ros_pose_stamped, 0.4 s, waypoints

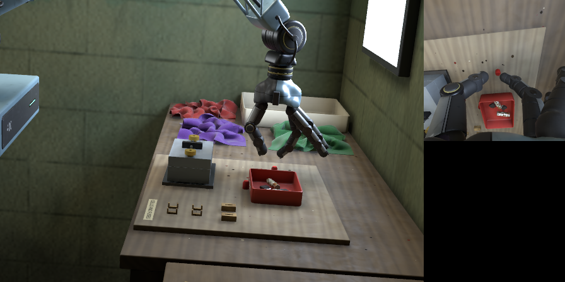R 712 407 875, 0 0 -100, 98 -21 0, 23, tips 0 -25 176, 30 125 156, 0 22 178, -30 124 157. Camera 444 -1261 1326, 7 96 -26, 100 -5 7
pose: {position: {x: 0.7116, y: 0.4072, z: 0.8752}, orientation: {x: -0.778, y: -0.628, z: 0.000, w: 0.002}}
gripper: {position: 0.0234}
thumb: {thumb_x: 0.0000, thumb_y: -0.0246, thumb_z: 0.1759}
index: {index_x: 0.0303, index_y: 0.1247, index_z: 0.1565}
middle: {middle_x: 0.0000, middle_y: 0.0221, middle_z: 0.1784}
ring: {ring_x: -0.0303, ring_y: 0.1245, ring_z: 0.1571}

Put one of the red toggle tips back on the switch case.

pose: {position: {x: 0.7195, y: 0.3939, z: 0.8339}, orientation: {x: -0.778, y: -0.628, z: -0.005, w: 0.001}}
gripper: {position: 0.0231}
thumb: {thumb_x: 0.0000, thumb_y: -0.0241, thumb_z: 0.1758}
index: {index_x: 0.0303, index_y: 0.1248, index_z: 0.1564}
middle: {middle_x: 0.0000, middle_y: 0.0221, middle_z: 0.1783}
ring: {ring_x: -0.0303, ring_y: 0.1245, ring_z: 0.1567}
